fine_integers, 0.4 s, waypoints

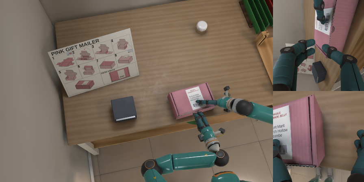R 536 -211 857, 55 16 -82, -9 -96 -25, 126, tips 0 -93 134, 12 88 138, -12 88 138. L 459 -65 938, 91 -6 -42, -42 2 -91, 15, tips 0 17 146, 12 -15 147, -12 -15 147. Base. Camera 281 317 2146, 32 -12 -94, -35 -94 0
53605,-21053,85696,-27970,2304,-8276,12610,0,-9303,13367,1152,8816,13792,-1151,8797,13755,45919,-6547,93784,-14870,15751,-10197,1476,0,1653,14560,1152,-1544,14698,-1151,-1522,14674,0,0,0

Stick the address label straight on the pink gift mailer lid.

51550,-20744,86669,-28310,2157,-8211,12610,0,-8698,13845,1151,8805,13721,-1152,8803,13746,45993,-6506,93758,-14899,15732,-10182,1466,0,1624,14580,1151,-1557,14694,-1152,-1510,14678,13,6,2
